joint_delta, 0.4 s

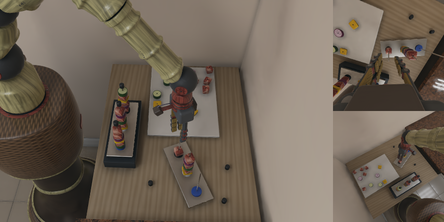R joints 18 19 32 89 0 39 -31, 579 -179 172, 1 0 -100, 23 -97 1, 40. Torso joints 352. Base. Camera 439 -770 1138, 9 58 -81, 99 -13 1

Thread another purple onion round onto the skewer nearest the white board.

R439465483512499543562511 B500500500
